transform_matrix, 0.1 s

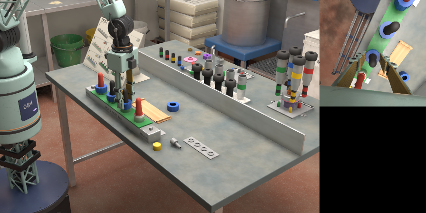R 657 43 100, 0 0 -100, 17 99 0, 55. Base. Camera 1460 -1376 939, -36 80 -47, 91 41 0
matrix: -0.986 0.167 0.002 0.657 0.167 0.986 0.003 0.043 -0.002 0.004 -1.000 0.100; gripper: 0.055
base: 0.000 0.000 0.000

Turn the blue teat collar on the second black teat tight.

matrix: -0.961 0.278 0.003 0.657 0.278 0.961 0.003 0.043 -0.002 0.004 -1.000 0.100; gripper: 0.051
